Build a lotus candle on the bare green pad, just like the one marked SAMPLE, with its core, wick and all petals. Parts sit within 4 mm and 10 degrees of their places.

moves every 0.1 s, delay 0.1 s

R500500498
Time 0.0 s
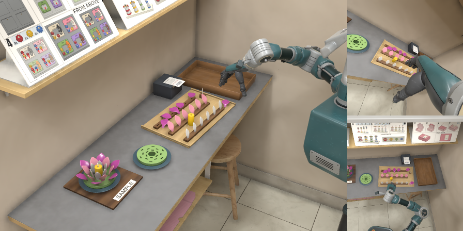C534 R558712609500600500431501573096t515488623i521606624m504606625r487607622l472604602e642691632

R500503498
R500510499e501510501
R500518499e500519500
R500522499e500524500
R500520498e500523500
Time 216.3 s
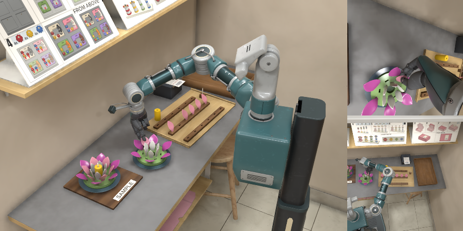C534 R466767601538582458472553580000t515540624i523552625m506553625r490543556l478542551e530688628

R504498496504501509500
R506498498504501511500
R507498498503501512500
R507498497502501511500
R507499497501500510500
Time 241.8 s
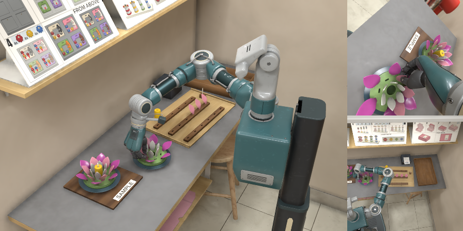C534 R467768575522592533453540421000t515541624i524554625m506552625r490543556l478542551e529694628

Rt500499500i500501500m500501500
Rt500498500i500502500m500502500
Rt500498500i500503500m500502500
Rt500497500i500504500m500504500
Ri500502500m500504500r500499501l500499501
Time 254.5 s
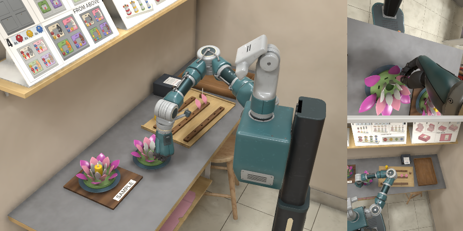C534 R484766573461580545533558425000t515541624i524553625m506552626r490543556l478542551e536691632

R501503499500501501500
R501502499
R501501500499500500500
R501499501497500499500
R500498502496500496500
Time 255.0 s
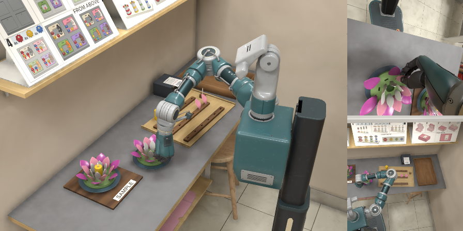C534 R484767573461580545531557424000t515541624i524553625m506552626r490543556l478542551e536692632

R498498502496500492500
R496498501497501490500
R495498500497501489500
R495499500498501488500
R494499500498500488500
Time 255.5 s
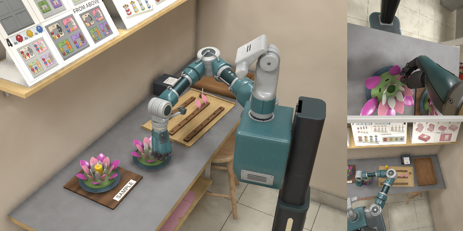C534 R483767574473588540537548420000t515541624i524553625m506552626r490543556l478542551e535692632

R495500499499500492500
R497501499500500496500
hold
hold
hold
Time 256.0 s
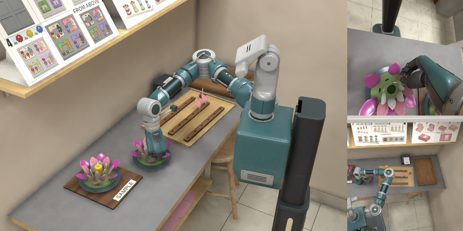C534 R481767574484591538542541419000t515541624i524553625m506552626r490543556l478542551e531693629

hold
R500501499
R500502499
R501503499
R501502499t501514495i498494497m499492496
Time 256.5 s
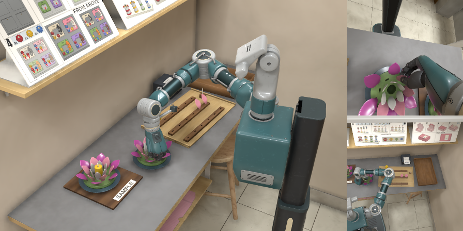C534 R481768574484591538542541419000t515541624i524553625m506552626r490543556l478542551e531694629

Rt500505499i499498499m500497499
Rt500499500i500501500m500501500
Rt500499500i500501500
R500501500t500498500i500502500m500502500
Ri500502500m500503500
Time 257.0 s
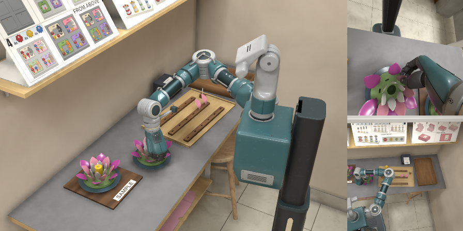C534 R481768574484591538542541419001t515539625i524555625m506554626r490543556l478542551e531694629

Rt500496500i500504500m500504500
Rm500505499r500499501l500499501
R501499498i500501500r500497503
Ri500500501m500501500r500498506l501498505
R501498498r500499504l500499504
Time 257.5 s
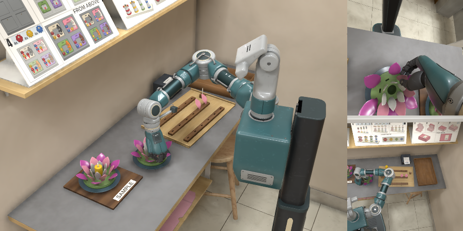C534 R481768574484591538542541419009t515535625i524558625m506559625r490541558l478541552e531694629

R503491494r500500503l501499506e500492499
R505482489r500500502
R507476490500501500500i500501500r500500502l501499503
R507475496500504500500r500500502
R507483508500509500500r500500502l500500501
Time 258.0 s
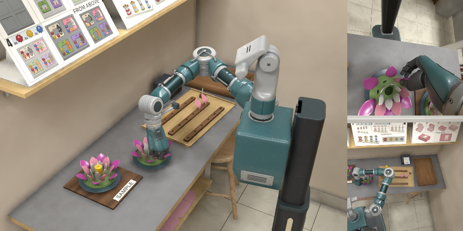C534 R483761571484591538541541419009t515534625i524559626m506559626r490540563l479539558e531690629

R509493519500513500500r500500502l500500501
R511499527500517500500r500500502
R511500531501520500500e529500515
R512500531501520500500e532500515
R512500531501520500500e533501514
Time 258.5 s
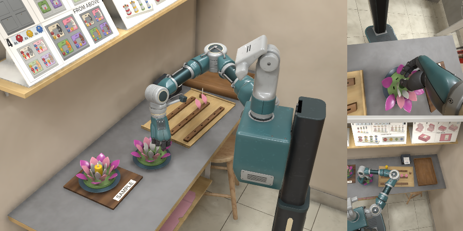C534 R488758584495591542517542411009t515534625i524559626m506559626r490540566l479539560e542689635

R512500531500520500500
R511499531500520500500
R511499531501520500500
R511499532501520500500
R512500532501520500500
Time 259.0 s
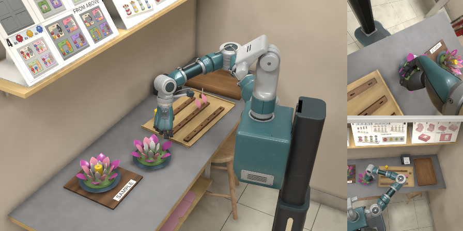C534 R495758600510591541485542411009t515534625i524559626m506559626r490540566l479539560e559691641

R512500532501520500500
R512499531501520500500
R512499531501520500500t500499500i500501500m500502500
R512499532501520500500t500497500i500503500m500503500
R512499532500520500500t500499500i500501500m500502500e524502500
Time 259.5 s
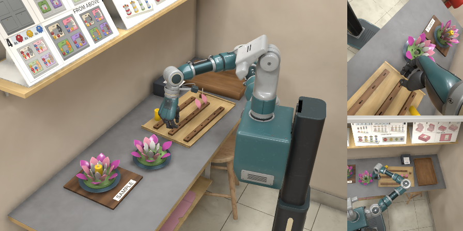C534 R502758617524590536454543422011t515534625i524560626m506560626r490540566l479539560e574694643

R512499532500520500500t500498500i500502500m500502500
R512499532501520500500
R512500532501519499500
R512500533501519500500
R512499533500520500500
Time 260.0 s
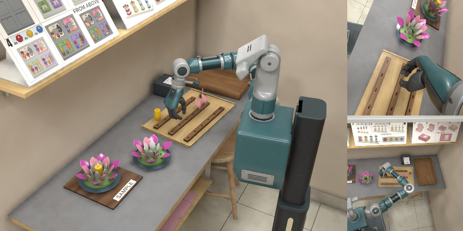C534 R508758634535590525430543443015t515532625i524562626m506562626r490540566l479539560e586696643

R513499532501520500500
R513499532501520499500
R513499532501520499500
R512499533500520500500
R513499533500520500500
